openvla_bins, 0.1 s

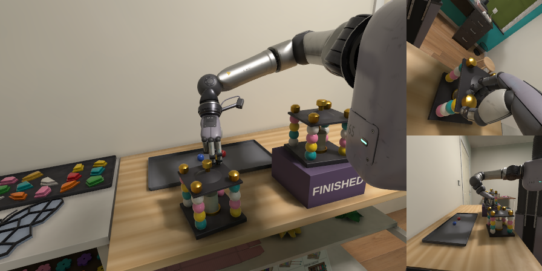R 37 61 633, 10 93 36, -11 37 -92, 18, tips 12 24 104, 21 54 105, 5 55 105, -8 36 47. Base. Camera 1239, -9 -93 -36

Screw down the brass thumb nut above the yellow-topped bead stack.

127 128 128 129 136 131 8 126 121 130 128 132 129 128 131 130 128 128 128 128 128 128
